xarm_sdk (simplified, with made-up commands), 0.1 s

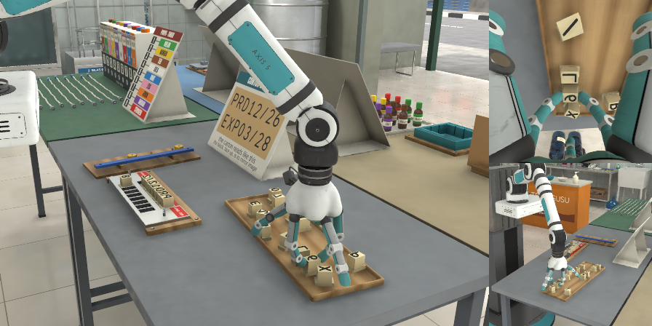R 612 -282 40, 0 0 -100, 61 -79 0, 155, tips 0 -119 127, 112 -36 129, 12 16 148, -69 95 130, -20 -7 148. Base. Camera 197 -1053 530, 33 88 -34, 94 -34 0
arm.set_servo_cartesian([612.2, -281.5, 39.6, -179.8, 0.0, 37.5])
arm.set_gripper_position(832)
arm.move_thumb(0.0, -118.8, 126.9)
arm.move_index(111.8, -36.2, 129.2)
arm.move_middle(12.1, 16.3, 147.9)
arm.move_ring(-68.7, 94.8, 129.5)
arm.move_little(-19.9, -7.0, 147.7)
base.move(0.0, 0.0, 0.0)

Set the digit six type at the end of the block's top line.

arm.set_servo_cartesian([612.2, -281.8, 50.6, -179.8, 0.0, 37.5])
arm.set_gripper_position(825)
arm.move_thumb(0.0, -118.7, 126.5)
arm.move_index(111.5, -36.4, 129.5)
arm.move_middle(9.7, 15.3, 147.9)
arm.move_ring(-68.2, 94.3, 130.3)
arm.move_little(-18.0, -5.5, 147.7)
